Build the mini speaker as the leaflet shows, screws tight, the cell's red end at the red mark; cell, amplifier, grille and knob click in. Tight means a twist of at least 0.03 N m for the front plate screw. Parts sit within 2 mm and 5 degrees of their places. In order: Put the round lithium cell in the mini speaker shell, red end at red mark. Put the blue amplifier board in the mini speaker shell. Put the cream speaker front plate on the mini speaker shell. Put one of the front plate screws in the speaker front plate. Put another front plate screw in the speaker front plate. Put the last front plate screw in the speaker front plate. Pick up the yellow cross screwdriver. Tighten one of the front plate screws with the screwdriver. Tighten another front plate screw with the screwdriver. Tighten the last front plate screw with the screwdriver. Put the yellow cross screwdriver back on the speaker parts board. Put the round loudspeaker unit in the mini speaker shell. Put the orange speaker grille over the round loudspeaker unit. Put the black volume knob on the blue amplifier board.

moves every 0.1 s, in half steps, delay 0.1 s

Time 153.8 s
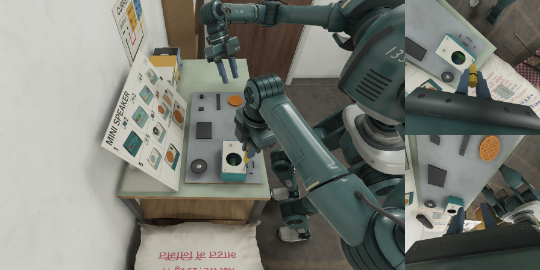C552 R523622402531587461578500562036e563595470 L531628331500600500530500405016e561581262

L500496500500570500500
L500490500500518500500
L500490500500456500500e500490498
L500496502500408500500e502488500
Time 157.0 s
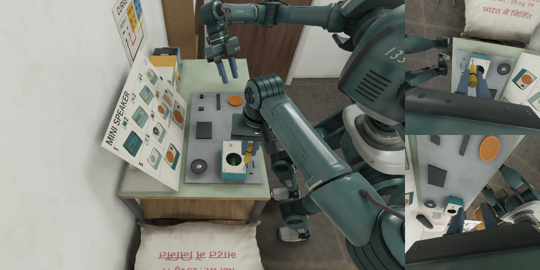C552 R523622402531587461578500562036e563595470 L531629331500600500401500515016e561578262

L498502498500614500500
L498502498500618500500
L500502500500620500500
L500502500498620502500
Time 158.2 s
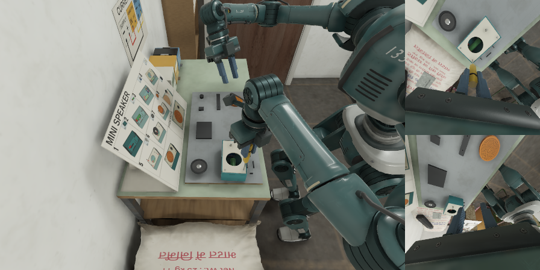C552 R523622402531587461578500562036e563595470 L530629331500600500596500528016e561580262

L498502500500620502500
L498502502500620502500
L498502502500620500500
L498502502500618500500
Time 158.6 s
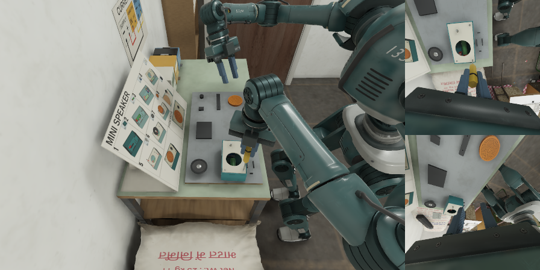C552 R523622402531587461578500562036e563595470 L530629331500600499582499443016e560580262

L500502502500618500500
L500502500500620502500e500498498
L500502500500620500500
L500500500500612500500
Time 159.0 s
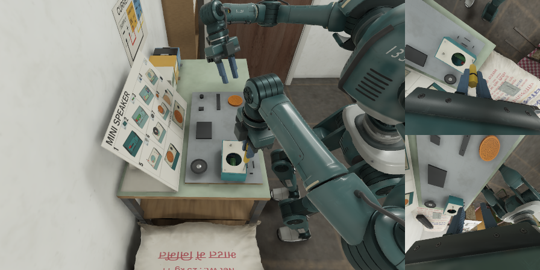C552 R523622402531587461578500562036e563595470 L530629331500600500508500400016e560580262

L500496500500572500500
L500490500500518500500
L500490500500454500500
L500496502502406500500
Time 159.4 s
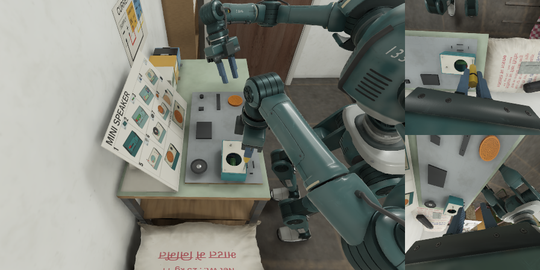C552 R523622402531587461578500562036e563595470 L530627331500600499491499400016e560580262

Re500500502 L498500500502386500500e500492500
L500500500500382500500
L500498500500378500500
L500498500500380500500
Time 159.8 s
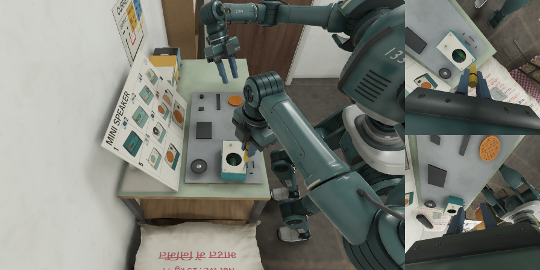C552 R523622402531587461578500562036e563595470 L530627331500600500561500421016e561579262

L500500498500380500500
L500500498500382500500
L500500498500380500500e502496498
L500500500500380500500
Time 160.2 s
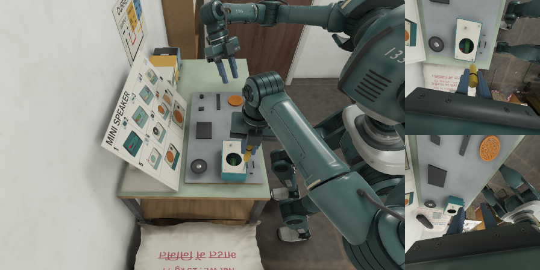C552 R523622402531587461578500562036e563595470 L530627331500600500600500497016e561579262

L500500500500380500500
L500500500500382502500
L500500500500380502500e503492495
L500500500502380500500
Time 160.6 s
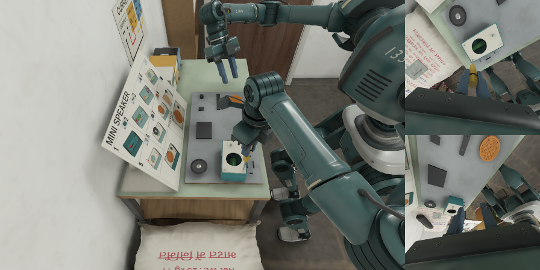C552 R523622402531587461578500562036e563594470 L530627330500600500565501576016e561579262

L500500500502380500500
L502500500500380500500
L502500500500382500500
L500500500500380500500e500492500
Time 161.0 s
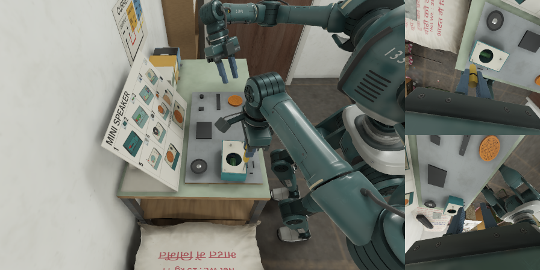C552 R523622402531587461578500562036e563595470 L531627330500600500483500599016e561578262

L500500500502378500500
L500500502502380500500
L502500502500380498500
L500498502500388498500
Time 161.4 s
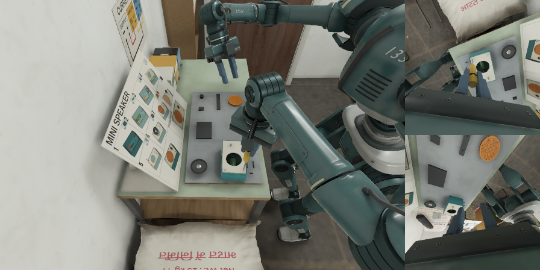C552 R523622402531587461578500562036e563594470 L531627331500600500413500549016e561577261

L500498500500428500500
L500500500500474500500
L500500500500496500500
hold
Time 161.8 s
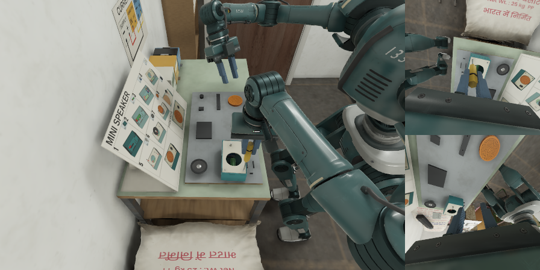C552 R523622402531587461578500562036e563594470 L531627331500600500400500508016e561577262

L500502500
L500506498
L500512498500508500500
L500510500500548500500e502498498
L500504500500592500500
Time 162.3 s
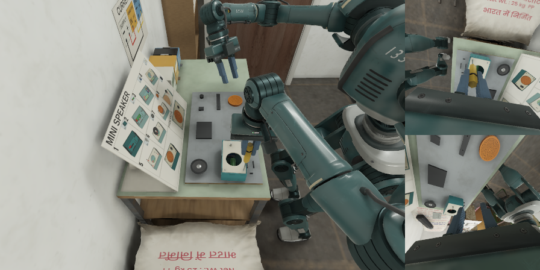C552 R523622402531587461578500562036e563594470 L531628331500600500401500511016e561577262

L500502500500616500500
L500502498500620500500
L500502500500620500500
L500502500500620502500
